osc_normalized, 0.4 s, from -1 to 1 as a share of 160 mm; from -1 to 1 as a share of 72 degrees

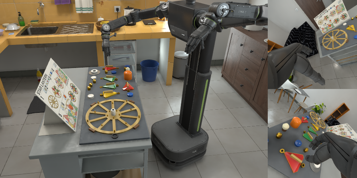R 514 -352 141, 2 6 -100, 34 94 7, 26, tips 13 20 105, 20 58 106, 5 59 105, -9 34 56, -18 33 50. L 358 431 426, 0 0 -100, -100 0 0, 81, tips 13 10 103, 18 -89 104, 3 -90 105, -11 -90 102, -24 -88 86. Base. Camera 1086 1212 830, -39 -76 -52, -89 46 0

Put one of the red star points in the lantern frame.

[0.007, -0.006, -0.228, 0.000, 0.000, 0.000, 0.36, 0.000, 0.000, 0.000, 0.000, 0.000, 0.000, 0.000, 0.000, 0.000, 0.000, 0.000, 0.000, 0.000, 0.000, 0.000, 0.000, 0.000, 0.000, 0.000, 0.000, 0.000, -1.00, 0.000, 0.000, 0.000, 0.000, 0.000, 0.000, 0.000, 0.000, 0.000, 0.000, 0.000, 0.000, 0.000, 0.000, 0.000, 0.000, 0.000, 0.000]
